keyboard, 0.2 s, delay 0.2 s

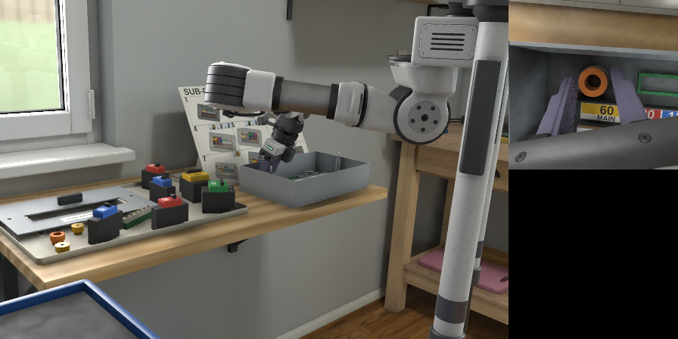R 41 372 1389, -35 92 19, 50 1 87, 36. Base. Camera 407, 1 24 97, 100 -4 0

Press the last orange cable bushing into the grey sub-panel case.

> a1 r18 s1
